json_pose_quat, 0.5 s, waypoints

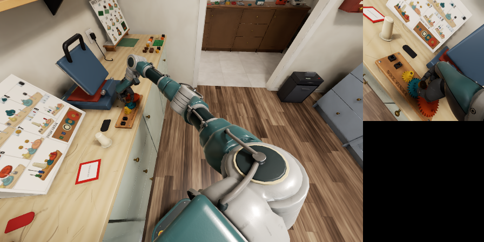R 705 -177 64, -1 0 -100, 44 90 0, 8, tips 16 31 124, 16 64 125, 6 43 72, -10 40 64, -21 39 58. Base. Camera 110 -53 573, 45 -40 -80, -66 -75 0
{"arm": {"position": [0.705, -0.177, 0.064], "rotation": [0.004, -0.226, -0.974, -0.001], "gripper": 0.008, "thumb": [0.016, 0.031, 0.124], "index": [0.016, 0.064, 0.125], "middle": [0.006, 0.043, 0.072], "ring": [-0.010, 0.040, 0.064], "little": [-0.021, 0.039, 0.058]}, "base": [0.000, 0.000, 0.000]}

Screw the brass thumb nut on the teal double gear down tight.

{"arm": {"position": [0.706, -0.177, 0.065], "rotation": [0.004, -0.445, -0.895, 0.001], "gripper": 0.000, "thumb": [0.018, 0.058, 0.113], "index": [0.019, 0.041, 0.115], "middle": [0.006, 0.043, 0.066], "ring": [-0.010, 0.040, 0.059], "little": [-0.021, 0.040, 0.054]}}
